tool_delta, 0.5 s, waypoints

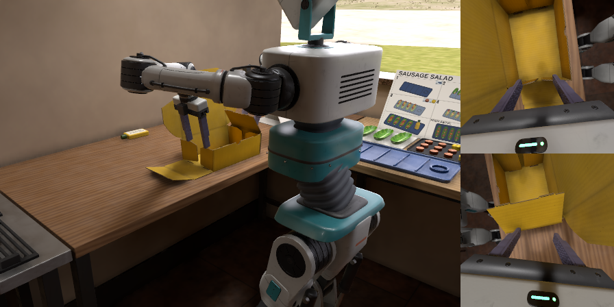R 76 447 1528, -27 93 -25, -45 11 88, 88. L -115 455 1326, 13 97 19, 72 4 -70, 82. Base. Camera 550, 0 36 93, 100 0 0

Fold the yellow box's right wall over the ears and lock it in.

R541487528473491508499 L490503523496498499503 B500500500
